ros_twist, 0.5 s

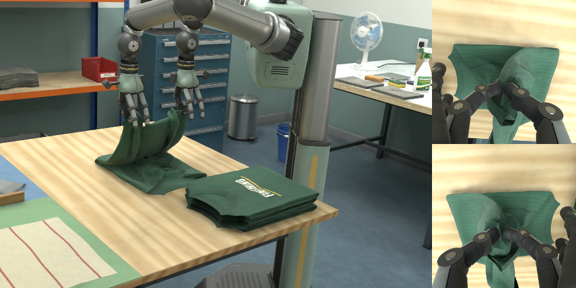R 355 69 212, 0 -1 -100, -57 82 -1, 1, tips 0 -14 144, 23 78 145, 0 5 145, -23 78 145. L 535 193 213, -1 -1 -100, 58 -81 0, 0, tips 0 8 145, 23 -80 145, 0 -10 147, -23 -78 145. Base. Camera 420 1962 733, -9 -94 -32, -99 7 8

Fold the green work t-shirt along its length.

right_twist: {linear: {x: -0.044, y: 0.066, z: -0.094}, angular: {x: 0.01, y: -0.01, z: 0.00}}
right_gripper: {position: 0.000}
right_thumb: {thumb_x: 0.000, thumb_y: 0.000, thumb_z: 0.000}
right_index: {index_x: 0.000, index_y: 0.000, index_z: 0.000}
right_middle: {middle_x: 0.000, middle_y: 0.000, middle_z: 0.000}
right_ring: {ring_x: 0.000, ring_y: 0.000, ring_z: 0.000}
left_twist: {linear: {x: -0.044, y: 0.066, z: -0.093}, angular: {x: 0.01, y: -0.01, z: 0.00}}
left_gripper: {position: 0.000}
left_thumb: {thumb_x: 0.000, thumb_y: 0.000, thumb_z: 0.000}
left_index: {index_x: 0.000, index_y: 0.000, index_z: 0.000}
left_middle: {middle_x: 0.000, middle_y: 0.000, middle_z: 0.000}
left_ring: {ring_x: 0.000, ring_y: 0.000, ring_z: 0.000}
cmd_vel: {linear: {x: 0.000, y: 0.000}, angular: {z: 0.000}}
